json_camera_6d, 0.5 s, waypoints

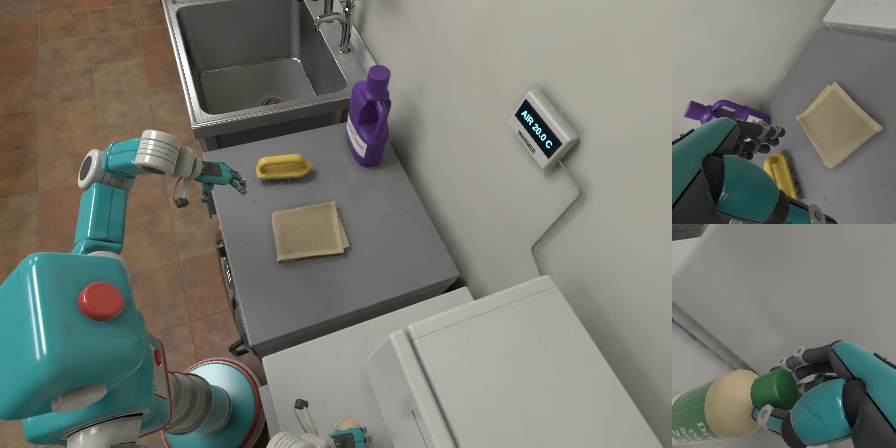R 27 374 654, 9 45 89, 99 -17 -1, 20, tips 10 16 82, 15 46 83, 2 45 83, -8 41 81, -18 41 72. L -225 -59 746, -8 48 87, -94 26 -23, 63, tips 10 8 81, 14 -69 82, 3 -70 83, -8 -70 80, -19 -69 68. Camera 906, 8 -48 -87
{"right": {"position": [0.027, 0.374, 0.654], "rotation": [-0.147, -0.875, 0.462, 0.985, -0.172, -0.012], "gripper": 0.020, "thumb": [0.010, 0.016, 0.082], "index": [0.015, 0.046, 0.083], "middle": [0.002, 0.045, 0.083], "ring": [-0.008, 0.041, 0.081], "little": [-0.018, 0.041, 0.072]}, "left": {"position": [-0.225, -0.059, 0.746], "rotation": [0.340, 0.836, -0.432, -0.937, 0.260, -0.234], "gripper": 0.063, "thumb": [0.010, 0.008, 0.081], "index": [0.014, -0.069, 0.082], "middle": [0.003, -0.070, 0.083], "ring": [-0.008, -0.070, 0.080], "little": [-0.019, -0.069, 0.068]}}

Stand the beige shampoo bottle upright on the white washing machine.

{"right": {"position": [0.026, 0.373, 0.654], "rotation": [-0.147, -0.875, 0.462, 0.985, -0.173, -0.012], "gripper": 0.028, "thumb": [0.010, 0.011, 0.082], "index": [0.016, 0.051, 0.083], "middle": [0.003, 0.050, 0.083], "ring": [-0.008, 0.046, 0.081], "little": [-0.018, 0.046, 0.072]}, "left": {"position": [-0.225, -0.059, 0.746], "rotation": [0.340, 0.836, -0.432, -0.937, 0.261, -0.233], "gripper": 0.031, "thumb": [0.010, -0.012, 0.082], "index": [0.014, -0.049, 0.083], "middle": [0.003, -0.050, 0.083], "ring": [-0.008, -0.050, 0.080], "little": [-0.019, -0.053, 0.072]}}
